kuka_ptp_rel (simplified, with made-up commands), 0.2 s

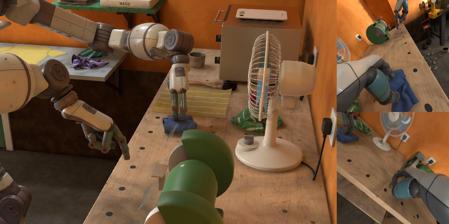R joints 118 71 -113 136 -140 66 -108, 568 -262 952, 0 -9 -100, 100 9 0, 0, tips 45 96 117, 40 136 149, 7 50 80. L joints 69 45 -46 98 83 -71 -36, 714 168 908, 1 -1 -100, -29 96 -1, 47, tips 21 -24 153, 30 -92 155, 6 -92 155. Torso joints 478. Base. Camera 971 -1350 1614, -17 89 -42, 98 19 1

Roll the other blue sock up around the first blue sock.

R: PTP_REL {A1 -0.03, A2 0.04, A3 -0.02, A4 -0.14, A5 0.04, A6 -0.16, A7 -0.10}
L: PTP_REL {A1 1.01, A2 -0.34, A3 -0.20, A4 0.31, A5 -0.46, A6 -1.04, A7 1.13}
L: GRIP(50.8)
L: SET_thumb({thumb_x 0.0, thumb_y 2.9, thumb_z 0.0})
L: SET_index({index_x 0.0, index_y -2.1, index_z 0.7})
L: SET_middle({middle_x 0.0, middle_y -1.4, middle_z 0.7})
